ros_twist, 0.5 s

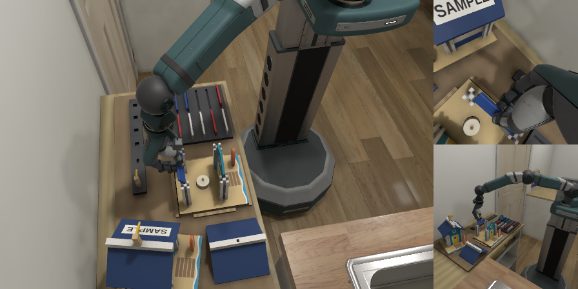R 433 -556 1015, 3 54 -84, 3 -84 -54, 3, tips 15 38 124, 21 56 125, 4 55 126. Base. Camera 866 -542 1741, -54 11 -83, 19 98 1

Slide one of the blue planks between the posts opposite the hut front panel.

twist: {linear: {x: 0.000, y: 0.006, z: -0.001}, angular: {x: 0.00, y: 0.00, z: 0.02}}
gripper: {position: 0.000}
thumb: {thumb_x: 0.000, thumb_y: 0.000, thumb_z: 0.000}
index: {index_x: 0.000, index_y: 0.000, index_z: 0.000}
middle: {middle_x: 0.000, middle_y: 0.000, middle_z: 0.000}
cmd_vel: {linear: {x: 0.000, y: 0.000}, angular: {z: 0.000}}
